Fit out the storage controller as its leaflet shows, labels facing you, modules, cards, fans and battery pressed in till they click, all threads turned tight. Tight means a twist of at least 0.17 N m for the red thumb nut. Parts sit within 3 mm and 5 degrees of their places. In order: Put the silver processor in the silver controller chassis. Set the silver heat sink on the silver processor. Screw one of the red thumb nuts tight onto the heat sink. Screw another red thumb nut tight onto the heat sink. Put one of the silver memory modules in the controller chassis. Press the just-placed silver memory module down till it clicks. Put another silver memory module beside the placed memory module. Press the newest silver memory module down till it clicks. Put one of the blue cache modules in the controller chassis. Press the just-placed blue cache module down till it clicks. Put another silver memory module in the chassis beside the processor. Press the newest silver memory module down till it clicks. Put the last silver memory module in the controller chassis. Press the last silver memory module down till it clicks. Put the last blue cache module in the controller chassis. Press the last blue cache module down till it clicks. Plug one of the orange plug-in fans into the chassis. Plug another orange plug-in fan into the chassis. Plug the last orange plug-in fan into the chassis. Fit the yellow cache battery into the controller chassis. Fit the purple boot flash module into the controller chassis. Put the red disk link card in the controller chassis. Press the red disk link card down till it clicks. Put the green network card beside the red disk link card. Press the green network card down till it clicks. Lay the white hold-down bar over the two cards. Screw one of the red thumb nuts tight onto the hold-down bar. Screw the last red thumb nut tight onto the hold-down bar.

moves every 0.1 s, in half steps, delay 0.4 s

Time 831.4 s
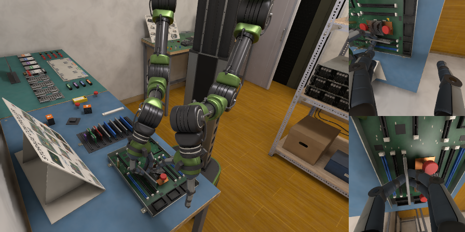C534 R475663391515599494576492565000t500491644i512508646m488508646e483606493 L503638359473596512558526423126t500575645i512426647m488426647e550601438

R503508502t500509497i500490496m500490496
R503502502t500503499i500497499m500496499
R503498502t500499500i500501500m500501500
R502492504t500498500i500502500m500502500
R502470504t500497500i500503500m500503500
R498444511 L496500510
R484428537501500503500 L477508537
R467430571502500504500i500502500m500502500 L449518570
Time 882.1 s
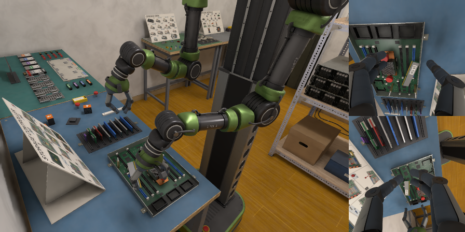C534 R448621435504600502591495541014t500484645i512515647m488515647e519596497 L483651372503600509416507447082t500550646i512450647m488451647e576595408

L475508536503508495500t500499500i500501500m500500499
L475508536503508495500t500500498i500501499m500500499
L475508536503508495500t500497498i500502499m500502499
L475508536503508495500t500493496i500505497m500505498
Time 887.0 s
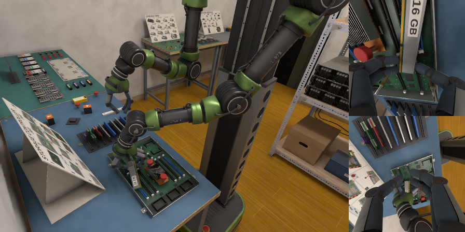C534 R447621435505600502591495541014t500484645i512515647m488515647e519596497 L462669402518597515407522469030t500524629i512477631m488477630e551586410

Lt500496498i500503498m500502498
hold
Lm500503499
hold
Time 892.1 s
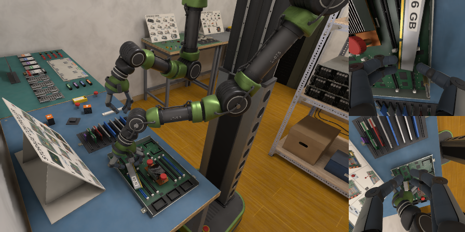C534 R447621435505600502591495541014t500484645i512515647m488515647e519596497 L460669402510599510410514458035t500527630i512475630m488474631e552587411

hold
Lt500496500i500504500m500505499
Lt500495500i500505500
Lt500495500m500505500
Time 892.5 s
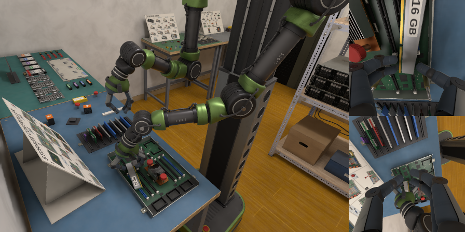C534 R448621435504600502591495541014t500484645i512515647m488515647e519596497 L461670401505599510409509459035t500527630i512475630m488474631e556589411

Lt500495500i500505500m500505500
Lt500499500i500501500m500501500
Lt500497498i500502499m500501499
Lt500496497i500503498m500502498
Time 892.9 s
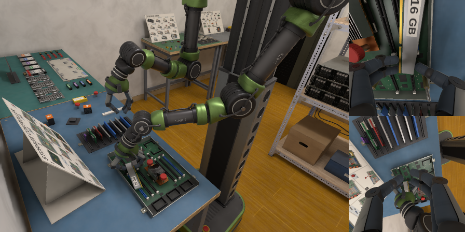C534 R447621435505600502591495541014t500484645i512515647m488515647e519596497 L460670401505599510409509459029t500523630i512478630m488478630e556589411

Lt500495497
Lt500495498i500504499m500504499
Lt500496499i500504499
hold
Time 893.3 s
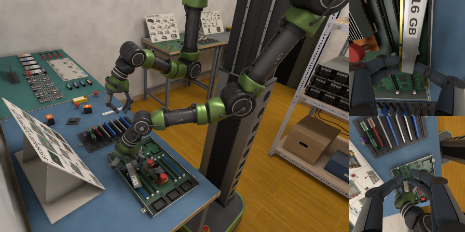C534 R448621435505600502591495541014t500484645i512515647m488515647e519596497 L460670401505599510409509459026t500522629i512479631m488479631e556589411

Lm500504498
hold
hold
L503498499
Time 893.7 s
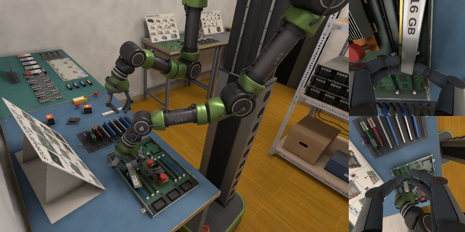C534 R448621435505600502591495541014t500484645i512515647m488515647e519596497 L460670401505599510409509459024t500521628i512479630m488479631e556589411

L503496499
L503494499
L502492501
L502488501
L502486501t500498500i500502499
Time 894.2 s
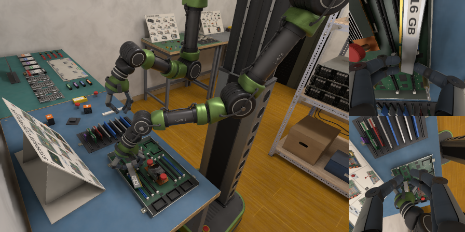C534 R447621435505600502591495541014t500484645i512515647m488515647e519596497 L460670401506599510409509459024t500521629i512479630m488479631e556589411

L502482501
L504480500
hold
L503490499t500496498i500503498
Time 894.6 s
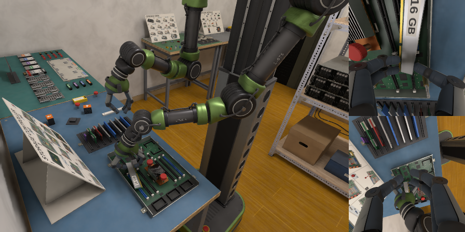C534 R447621435505600502591495541014t500484645i512515647m488515647e519596497 L460669401505599510409509459024t500521629i512480631m488479631e556589411

hold
hold
L502498501
hold
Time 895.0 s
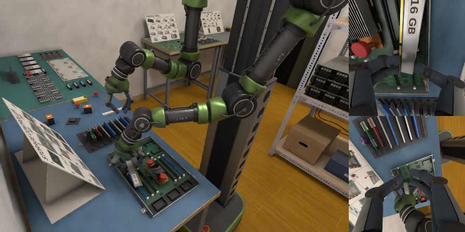C534 R447621435505600502591495541014t500484645i512515647m488515647e519596497 L461666401505599510409509459025t500521630i512480631m488479630e557589411

L502496501
L503492499
L503484499
L503476499
L502468501
L502460501
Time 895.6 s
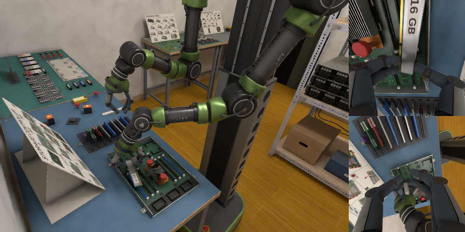C534 R447621435505600502591495541014t500484645i512515647m488515647e519596497 L460666401505599510409509459024t500521629i512480630m488479630e557589411

L502454501
L502450501
L503452499
L503456499
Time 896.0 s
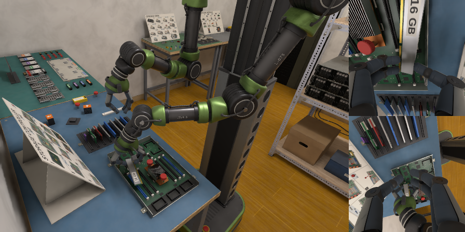C534 R447621435505600502591495541014t500484645i512515647m488515647e519596497 L460663401505599510409509459024t500521629i512480630m488479630e558590411

L504466500
L502478501
hold
hold
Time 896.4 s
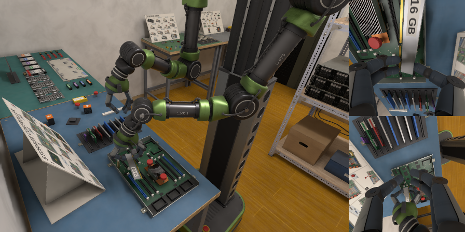C534 R447621435505600502591495541014t500484645i512515647m488515647e519596497 L460656401505599510409509459024t500521629i512480630m488479630e559590411

hold
hold
L504496500499500502500
L506496499496502502500
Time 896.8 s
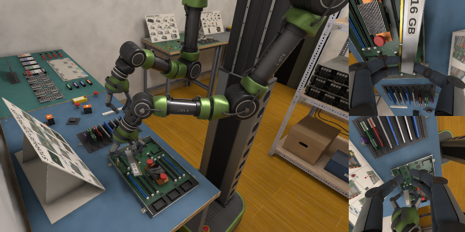C534 R448621435505600502591495541014t500484645i512515647m488515647e519596497 L460651401505599510409509459024t500521629i512480630m488479630e559590411

L510494499493504507500
L512490500489508510500
L516486501485510512500
L519484500483514515500
L523482498478516519500
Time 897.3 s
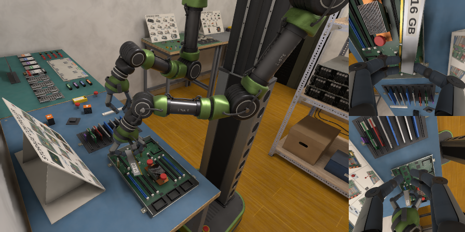C534 R447621435505600502591495541014t500484645i512515647m488515647e519596497 L461651401505599509409508459024t500521629i512480630m488479630e560590412

L525480497476518523500
L527478498473520523500
L530478498472520525500
L530476498470522529500
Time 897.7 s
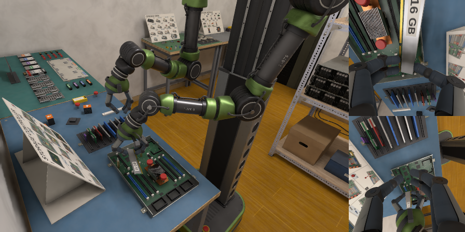C534 R447621435505600502591495541014t500484645i512515647m488515647e519596497 L463649401498600501407498464024t500521629i512480630m488479630e565592413

R504498498498500499500 L531476496470522529500
R509496478496504488500 L530476498470524529500
R516494456492506476500 L530476498470522529500
R520492435487508464500 L530478498471522527500
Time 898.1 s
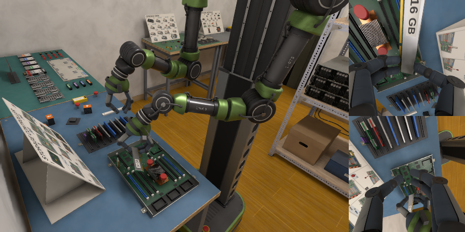C534 R448621435505600502591495541014t500484645i512515647m488515647e519596497 L466646400484598487405482476024t500521629i512480630m488479630e577595414

R525492423486510458500 L528478496472520525500t500497499i500504498m500505497
R525492419486510455500 L525480497474520522500
R528492418485510453500 L524482499477518521500
R528492418485510453500 L520486498481514519500
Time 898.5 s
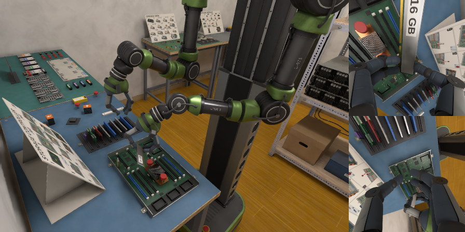C534 R449621431512599499591489540014t500484645i512515647m488515647e516596495 L471642399467591474407464493024t500521629i512480630m488479630e590596415

R528492418485512453500 L517488499483512515500
R528492418487510454500 L513492499488508511500
R528492418488510452500 L510494499491506506500
R528492418488510452500
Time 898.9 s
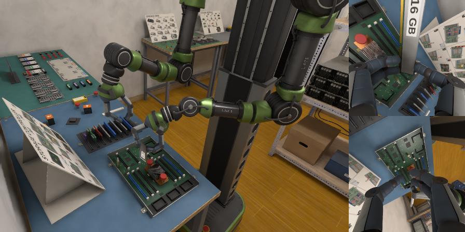C534 R454620417536593491588469536014t500484645i512515647m488515647e507596486 L474639398453582466412453508024t500521629i512480630m488480630e601596415

R527494423488508455500
R529504443491506469500
R531514465
R533522481
